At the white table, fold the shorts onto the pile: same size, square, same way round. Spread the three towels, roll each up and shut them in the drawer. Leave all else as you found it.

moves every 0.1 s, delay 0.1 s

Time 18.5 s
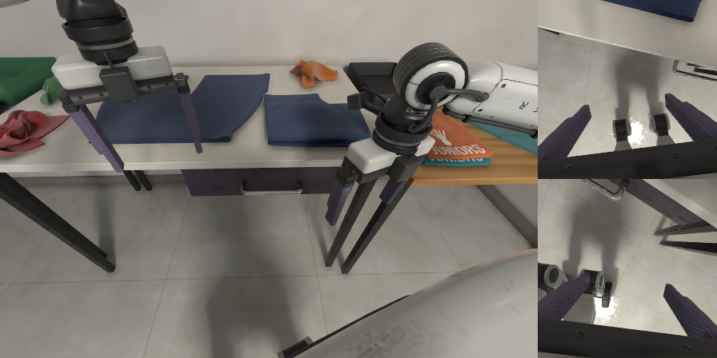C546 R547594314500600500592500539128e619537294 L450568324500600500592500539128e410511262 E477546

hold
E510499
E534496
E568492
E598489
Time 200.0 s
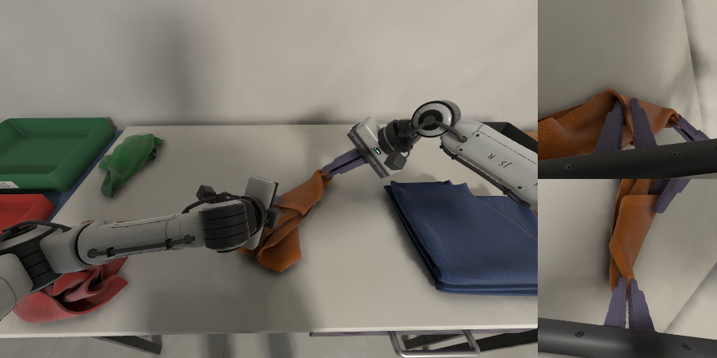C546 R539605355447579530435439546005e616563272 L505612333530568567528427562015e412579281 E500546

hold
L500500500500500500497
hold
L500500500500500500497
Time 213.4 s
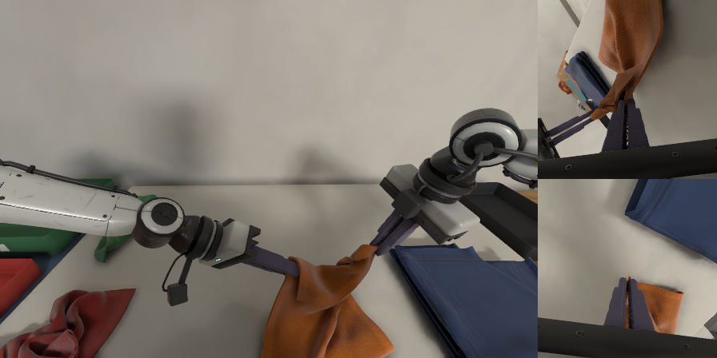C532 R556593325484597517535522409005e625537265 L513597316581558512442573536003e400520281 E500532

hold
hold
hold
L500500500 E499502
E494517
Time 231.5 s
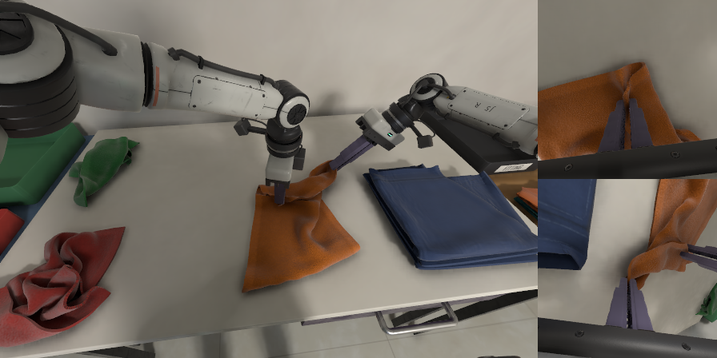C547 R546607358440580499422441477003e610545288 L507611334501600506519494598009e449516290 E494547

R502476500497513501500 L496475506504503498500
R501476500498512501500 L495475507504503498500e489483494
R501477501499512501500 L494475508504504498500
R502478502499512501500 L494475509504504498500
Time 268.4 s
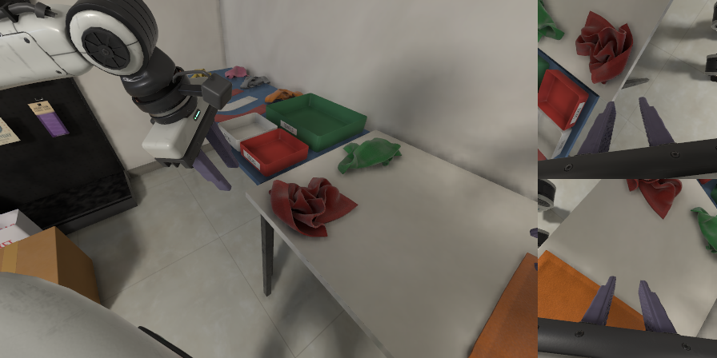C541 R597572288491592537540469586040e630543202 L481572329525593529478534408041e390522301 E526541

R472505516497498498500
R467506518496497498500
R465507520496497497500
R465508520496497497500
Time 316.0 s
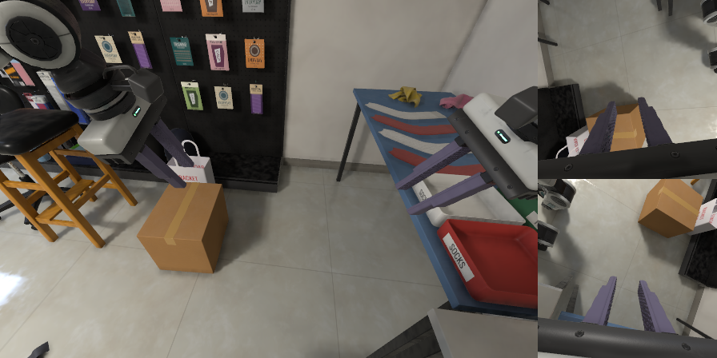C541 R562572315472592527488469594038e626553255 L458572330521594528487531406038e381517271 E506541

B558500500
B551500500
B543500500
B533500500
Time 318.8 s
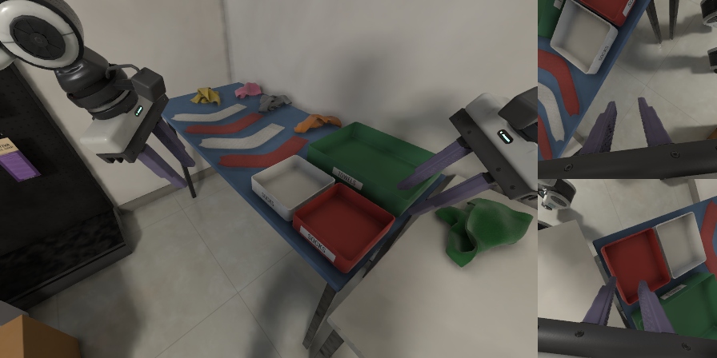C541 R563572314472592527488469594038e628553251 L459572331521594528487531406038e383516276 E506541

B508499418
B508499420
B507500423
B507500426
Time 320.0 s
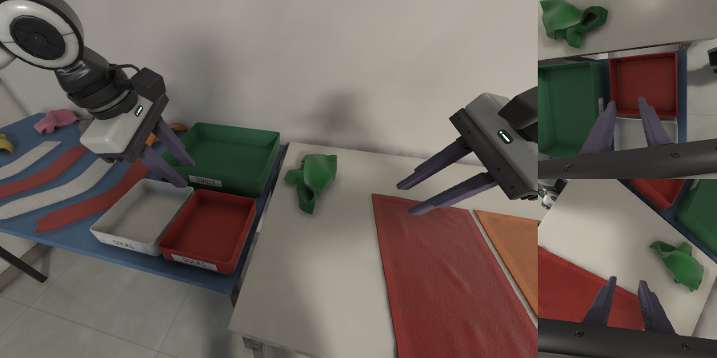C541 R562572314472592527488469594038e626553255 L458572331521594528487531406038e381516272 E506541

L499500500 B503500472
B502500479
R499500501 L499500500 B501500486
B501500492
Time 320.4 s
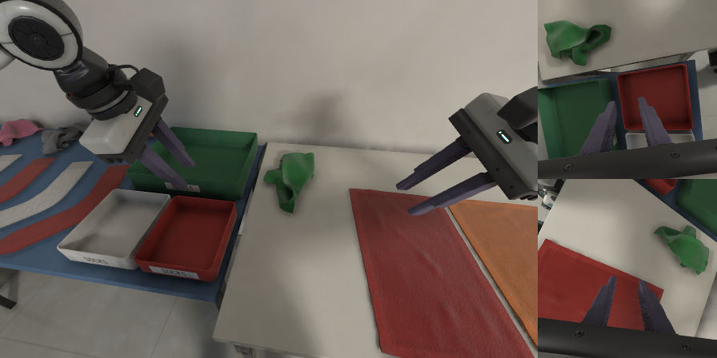C541 R562572314472592527488469594038e626553255 L458572331521594528487531406038e381516272 E506541

hold
hold
hold
hold
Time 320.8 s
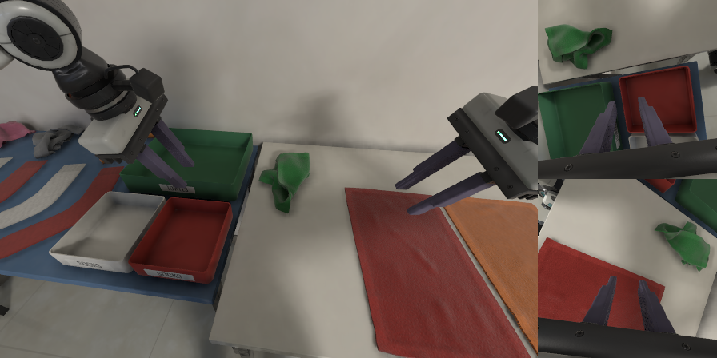C541 R562572315472592527488469594038e626553255 L458572331521594528487531406038e381516271 E506541

E495500
E484497
E475495
E478495
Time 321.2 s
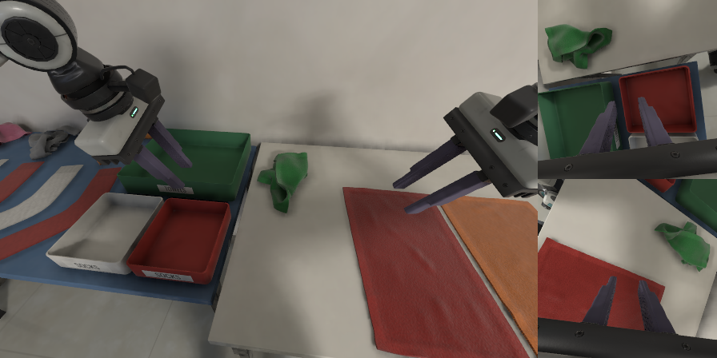C541 R560572316472592526486469594038e625553258 L456572330521594528489531406038e380517269 E504541

hold
hold
hold
hold
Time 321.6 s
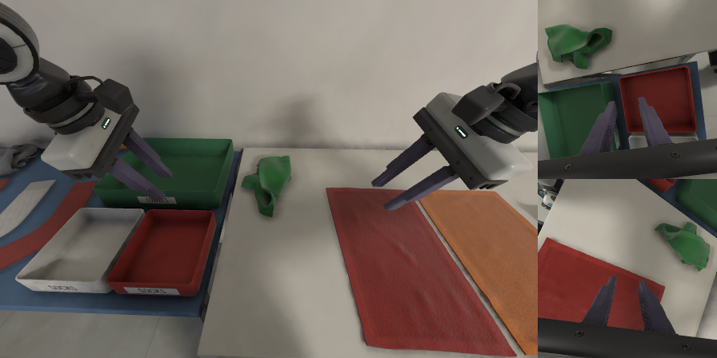C540 R553573320470592524479469593038e623554267 L448572326518594530496531405038e377517259 E500540

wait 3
B500500508
B500500523
R499500500 L499500500 B500500541
R498500500 L498500500 B500500554
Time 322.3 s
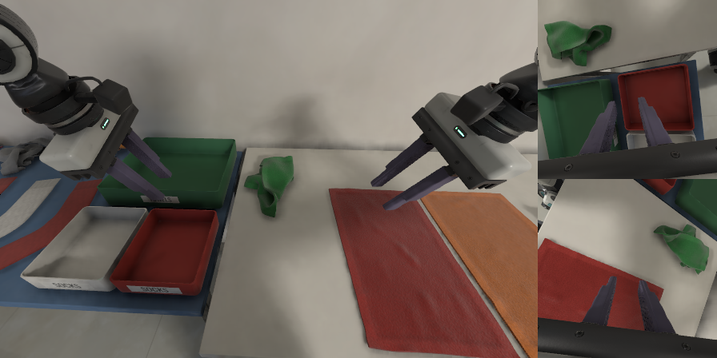C540 R553573320470592524479469593038e622554267 L448572326518594530496531405038e377517259 E500540

B500500562
L499500499 B500500562
B500500556
B500500544
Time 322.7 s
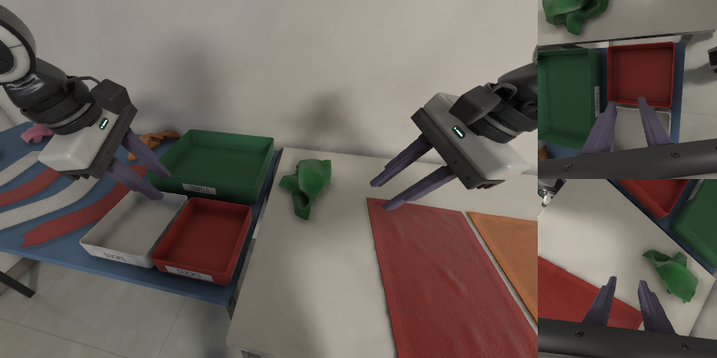C540 R553573320470592524479469593038e622554267 L448572326518594530496531405038e377517259 E500540

L501500500 B500500528
L502500501
R502500500
hold
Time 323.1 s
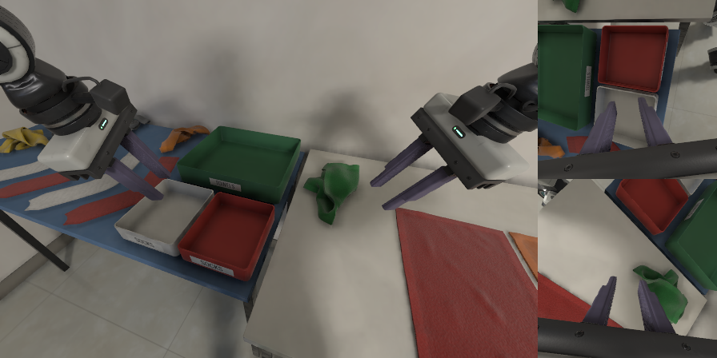C540 R553573320470592524479469593038e623554267 L448572326519594530496531405038e377517259 E500540

R500500500
hold
hold
hold
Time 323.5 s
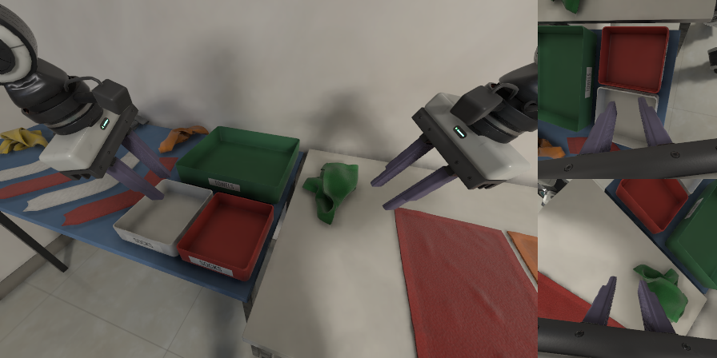C540 R553573320470592524479469593038e623554267 L448572326518594530496531405038e377517259 E500540

R508503509503497501500
R516506520506494501500
R523509529509491502500
R526511534511489503500
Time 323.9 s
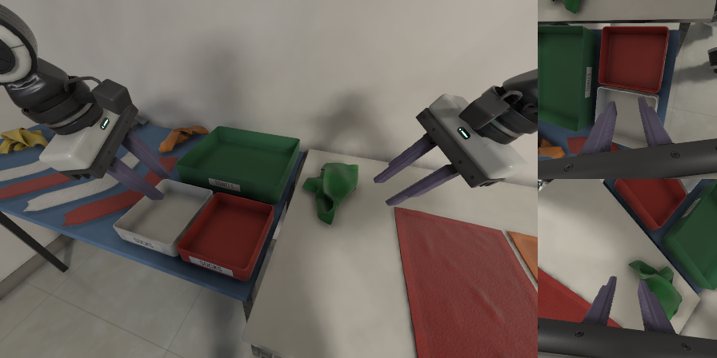C540 R558574326467590527474463589038e624555264 L448572326518594530496531405038e377517259 E500540

R526512535512488503500
R525512534512488503497
R523512533512489502500
R521512531512489502500
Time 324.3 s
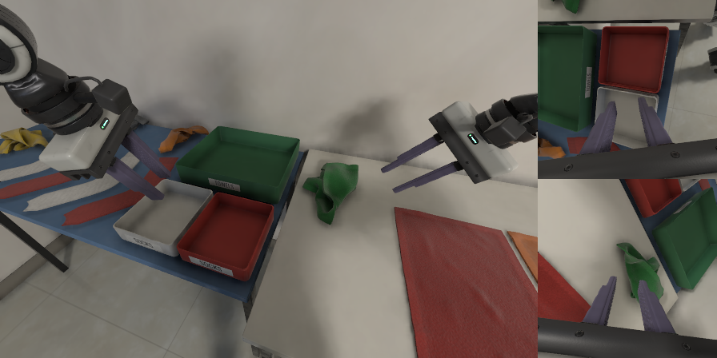C540 R569580341457583535461448576038e627558258 L448572326518594530496531405038e377517259 E500540

R518513529513488502496
R516513528513488503500
R513513526512489503500
R511513524512489502500
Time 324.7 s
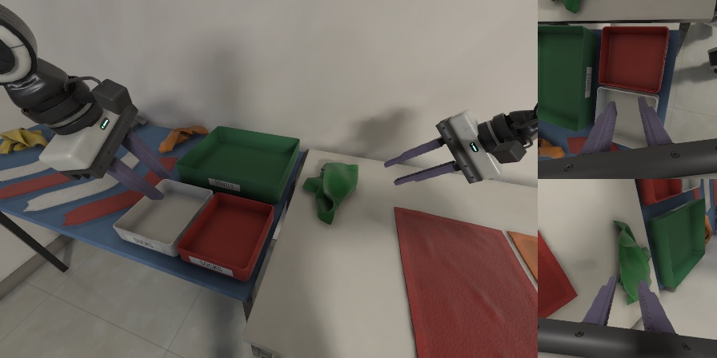C540 R576585353447574541452434557033e627562257 L448572326518594530496531405038e377517259 E500540

R508514523512488501500
R507514522513488500500
R506514521513489500500
R506514520513489500500
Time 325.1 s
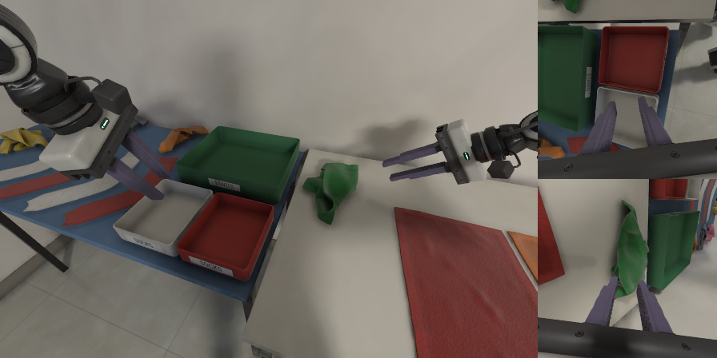C540 R580591363438565543445424535034e623566261 L448572326518594530496531405038e377517259 E500540

R505514519513489500497
R503514517512490500500
R501509510507494500500e487506512
R500503504e491507506
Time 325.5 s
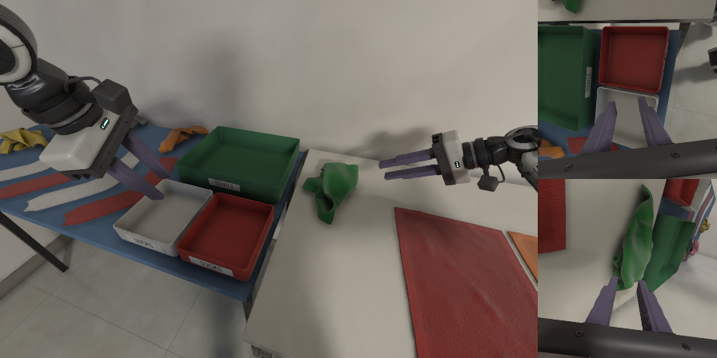C540 R582597371430557544442419512031e615570269 L448572326518594530496531405038e377517259 E500540

Re494507503
R500504504503497500500
R500510511508492500500
R500515515512490500500
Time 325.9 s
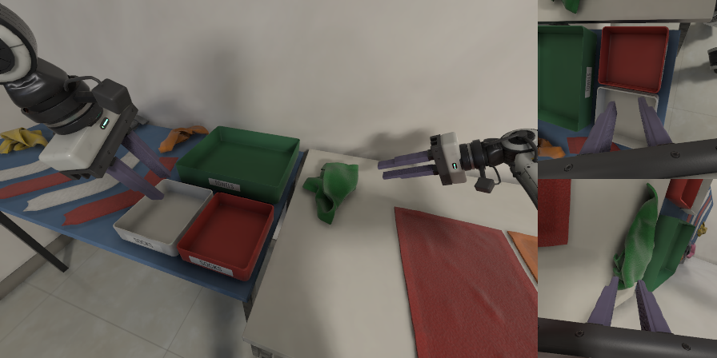C540 R582599373428554543442419504031e611571273 L448572326518594530496531405038e377517259 E500540

R498516515513489500500
R500513514511491500500
R499510509508494500500e473463533
R495507501505496500500e479464525
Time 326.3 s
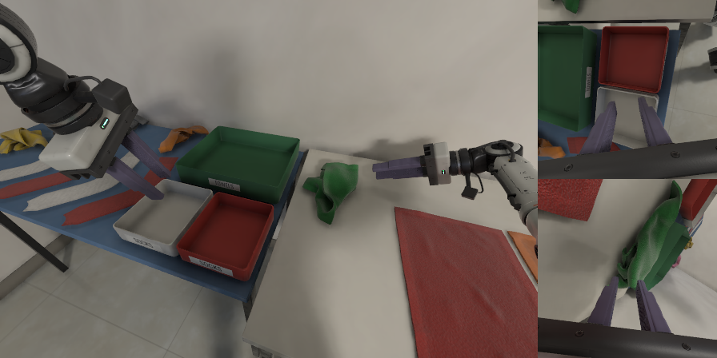C540 R581604379422547541443419484031e603564282 L448572326518594530496531405038e377517259 E500540

R494505498e489478513
R499502499500499499500e495492503
Re499499500
hold
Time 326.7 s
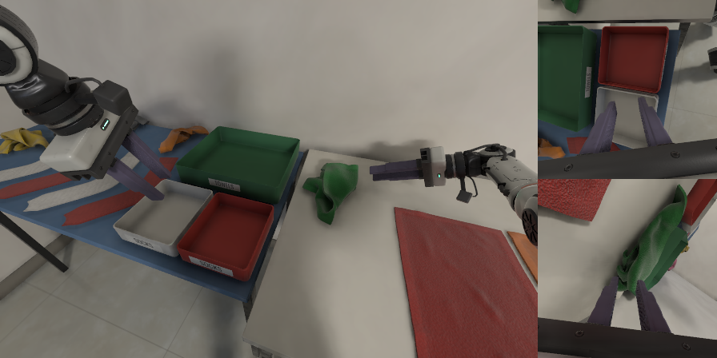C540 R580606378420546540444420480031e597555289 L448572326518594530496531405038e377517259 E500540

hold
hold
hold
R500500499501499499500
R500499498502498499500
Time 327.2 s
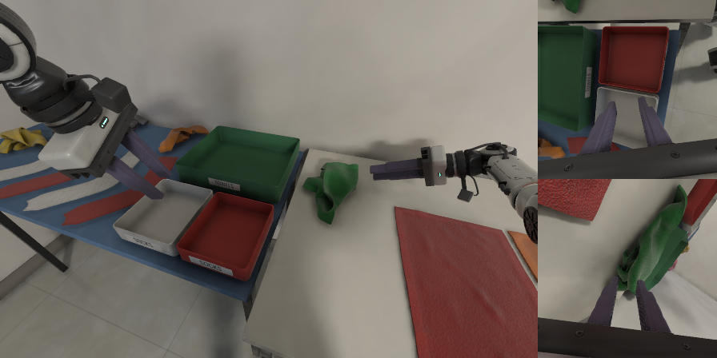C540 R580605378421546540444420480031e597554289 L448572326518594530496531405038e377517259 E500540

R501498499502498499500e504507495
R502498500503499499500e512529485
R500498496503499498500
R493496487505497497500
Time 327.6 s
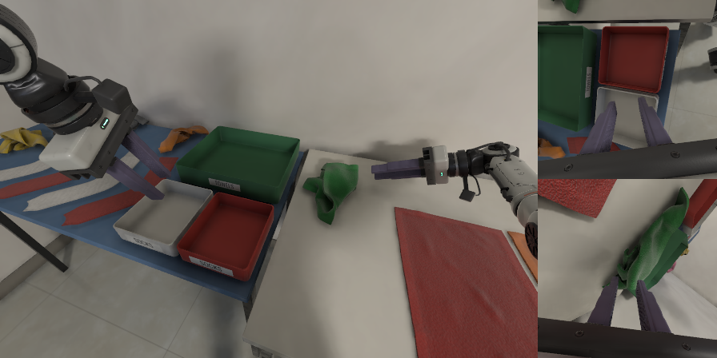C540 R580605378421546539442422475031e599560286 L448572326518594530496531405038e377517259 E500540

R491491481509495496500
R490491477512493495500
R489492477513493494500
R489493478513492494500
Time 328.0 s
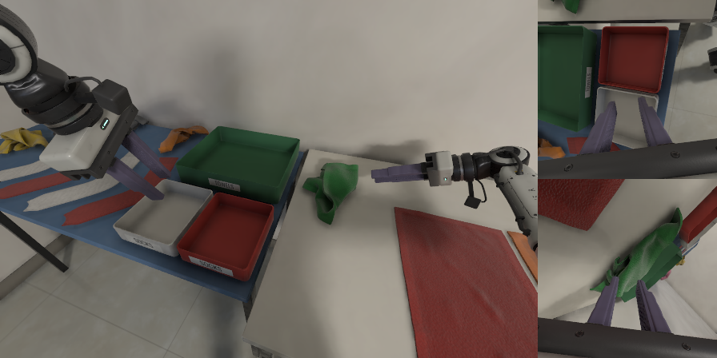C540 R577602369421547540439431461031e607576273 L448573326518594530496531405038e377517259 E500540

R489495478513492494500
R488497478513492494500
R488498478513492494500
R488499478513492494500
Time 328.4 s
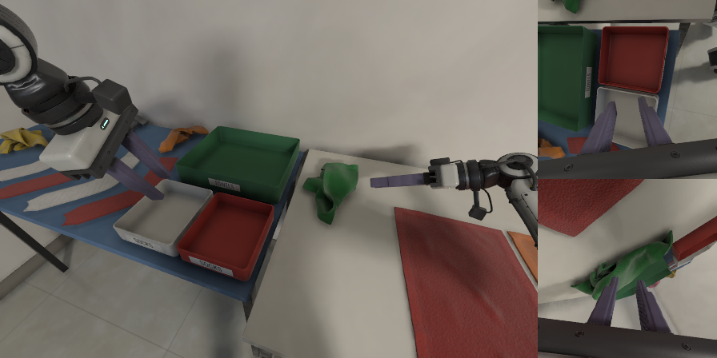C540 R572601360422547540438447442031e612583261 L448573326518594530496531405038e377517259 E500540

R488501478513493493500
R486503479512493493500
R485506480512492494500
R484509480512492494500e498513481
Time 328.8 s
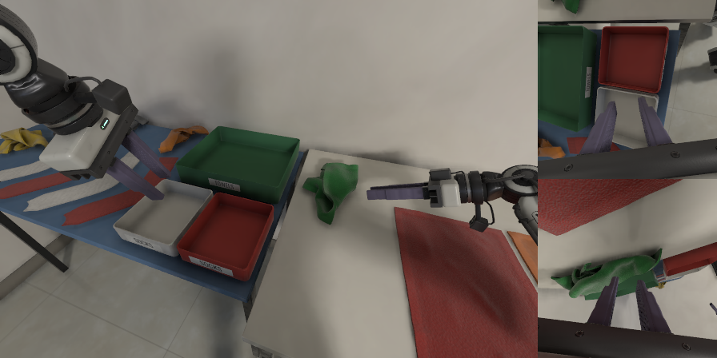C540 R565602349422547541441469425031e616588249 L448572326518594530496531405038e377517259 E500540

R483511480513492494500
R482512480513493494500
R481514481512493493500
R482514483511493494500
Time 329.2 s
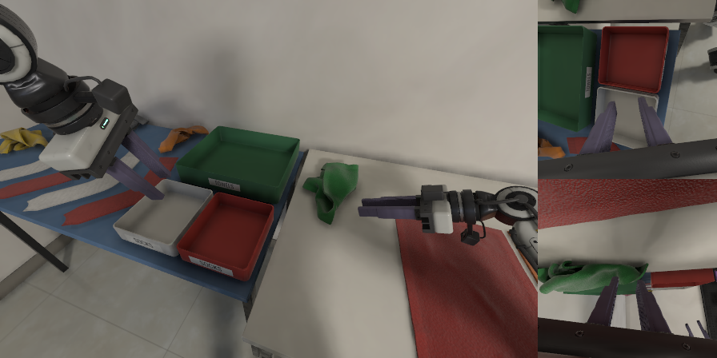C540 R559606342422547542447487416031e615593242 L448572326518594530496531405038e377517259 E500540

R486512487508495496500
R492508492505497498500
R497503496502498499500
hold
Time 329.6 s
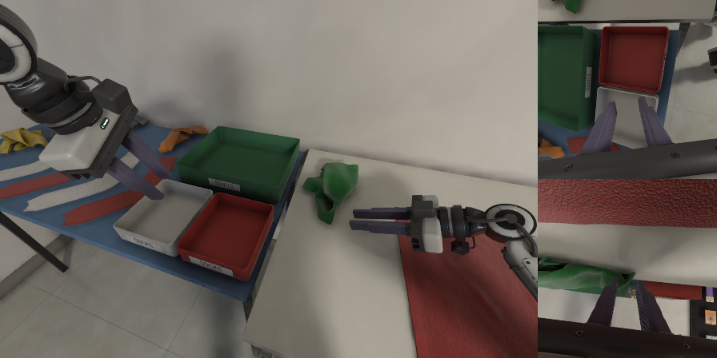C540 R554611337422547542452499412031e614596236 L448572326518594530496531405038e377517259 E500540

R500500500
hold
R498502500500501500500
R494504500501503500500
R489507501501505501497
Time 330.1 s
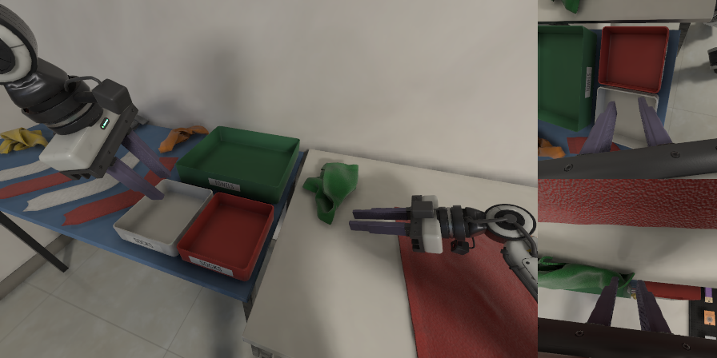C540 R553611337422547542452499412031e614596235 L448572326518594530496531405038e377517259 E500540

R486508502501507501500
R485508502501508501500
R484506503501508502500
R485505505501506502497
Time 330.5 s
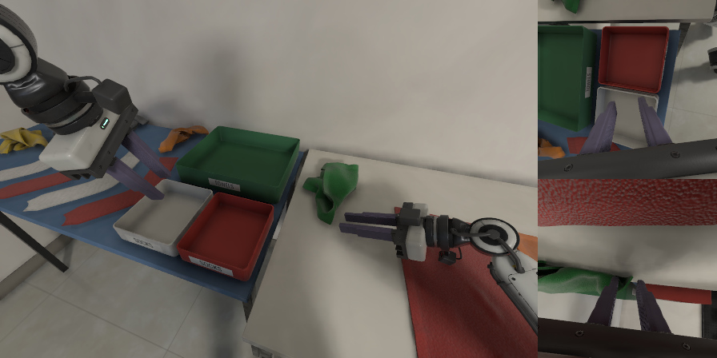C540 R548614337426545550444500417029e611599231 L448572326518594530496531405038e377517259 E500540

R485505507
R486504508500501500500
R487503511
R488502511
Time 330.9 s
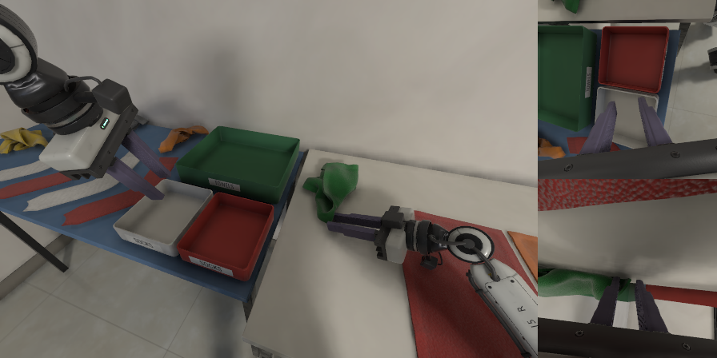C540 R541616340428544555439500421026e607602232 L448572326518594530496531405038e377517259 E500540

R491501509
R495500505
R498500502
hold
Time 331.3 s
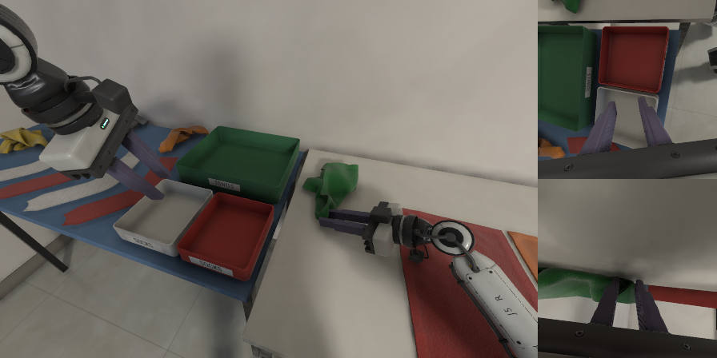C540 R537617344429544555439500421026e605603236 L448572326518594530496531405038e377517259 E500540

R500500500
hold
R500500500500500500490
R500500500500500500490
R500500500500500500490
R500500500500500500492
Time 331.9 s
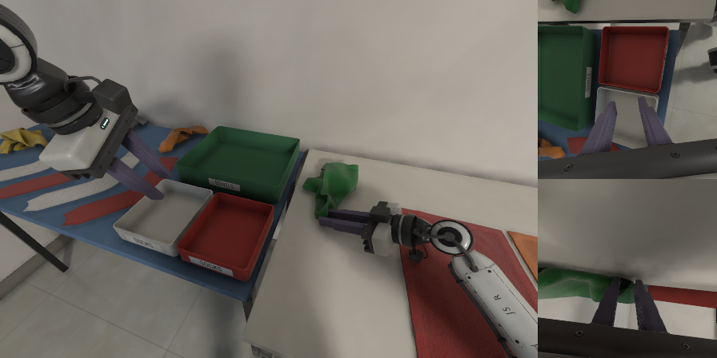C540 R537617344429544555439500421016e604603236 L448572326518594530496531405038e377517259 E500540

R500500500500500500492
R500500500500500500492
hold
R500500500500500500494
hold
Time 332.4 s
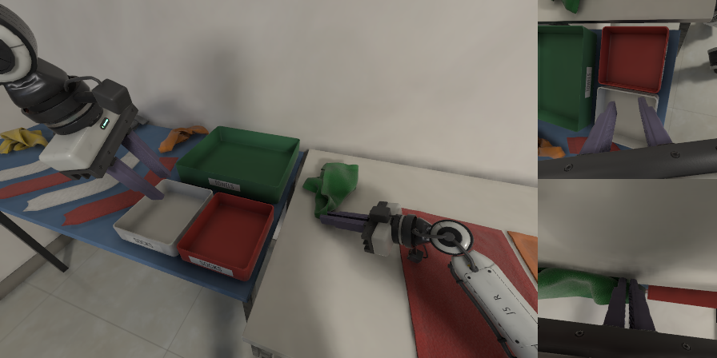C540 R537617344429544555439500421007e604603236 L448572326518594530496531405038e377517259 E500540

hold
R500500500500500500495
hold
hold
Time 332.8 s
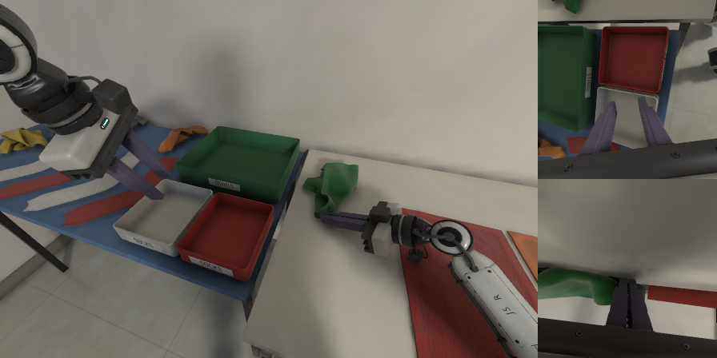C540 R537617344429544555439500421002e604603236 L448572326518594530496531405038e377517259 E500540

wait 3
R500496500499500497500
R500491500498500494500
R501485501496499492500
R501482501496499490500
